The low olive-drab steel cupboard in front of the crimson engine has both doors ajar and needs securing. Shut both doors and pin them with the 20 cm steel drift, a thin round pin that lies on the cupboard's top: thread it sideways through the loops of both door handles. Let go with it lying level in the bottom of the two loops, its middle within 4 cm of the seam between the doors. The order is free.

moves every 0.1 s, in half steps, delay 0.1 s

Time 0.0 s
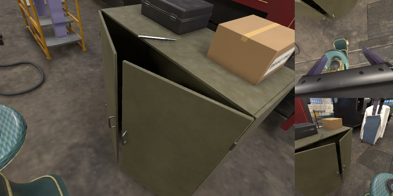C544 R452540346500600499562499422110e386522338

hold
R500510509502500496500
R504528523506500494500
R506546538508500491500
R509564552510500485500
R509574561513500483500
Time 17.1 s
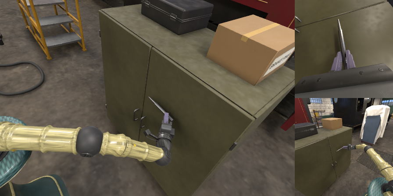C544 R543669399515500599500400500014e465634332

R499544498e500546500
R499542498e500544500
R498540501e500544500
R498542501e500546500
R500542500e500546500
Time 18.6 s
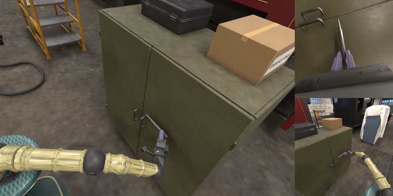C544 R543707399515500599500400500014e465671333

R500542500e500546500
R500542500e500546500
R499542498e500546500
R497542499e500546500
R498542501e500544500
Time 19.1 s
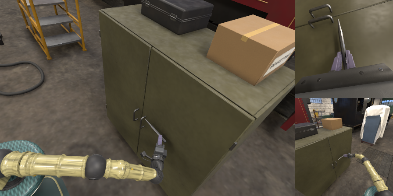C544 R543719399515500599500400500014e465684333

R500542500e500546500
R500542500e500546500
R500542500e500546500
R500540500e500546500
R500538500e499542498
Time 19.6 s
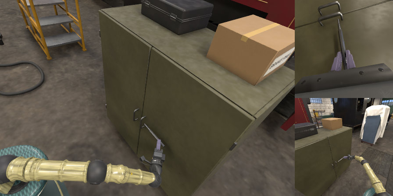C544 R543732399515500599500400500014e465696333

R499534498e499538498
R499528498e499530498
R500520500e500524500
R500512500e500516500
R498508501
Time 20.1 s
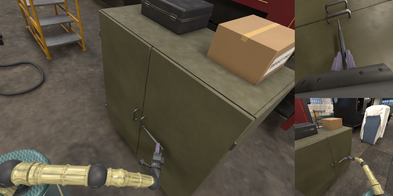C544 R543741399515500599500400500014e465706332

hold
hold
hold
R506500515500498500500
R510500534
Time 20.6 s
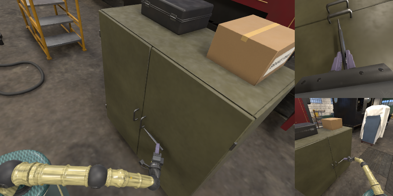C544 R543742399515500599500400500014e465706332

R502504545
R495502544502498499500
R480504546
R467506547
R460504548
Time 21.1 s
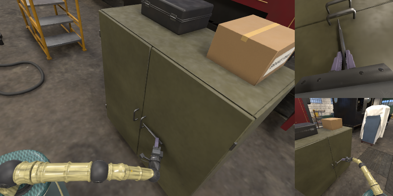C544 R541743412513500599499400500014e465710339

R460506548501500502500
R461506545
R461504545e495476507
R463504544500500500500
R467504539
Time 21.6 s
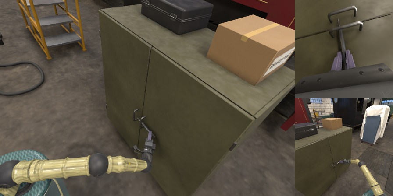C544 R531745425514500599500400500014e464700343

R473502534
R478502526
R481502523
R481502523
R481500523
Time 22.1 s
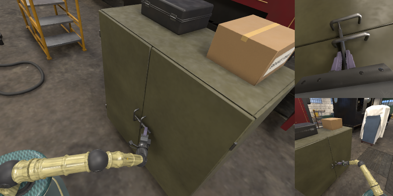C544 R524747433514500599500400500014e463697346

R484500521
R489500513
hold
hold
hold
